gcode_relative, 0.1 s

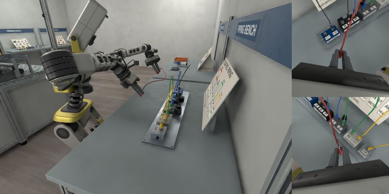R 405 -127 183, 55 22 -81, 63 -74 23, 13. L 493 302 183, 45 -38 -81, -84 -49 -24, 12. Base. Camera 502 -867 497, -8 91 -42, 100 8 -2

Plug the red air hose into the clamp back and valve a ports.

T1 G91 G1 X6.5 Y18.1 Z4.7 A2.5 B-2.1 C-2.5 S0.5
T2 G91 G1 X9.7 Y8.5 Z4.8 A-3.0 B-1.1 C1.4 S0.2
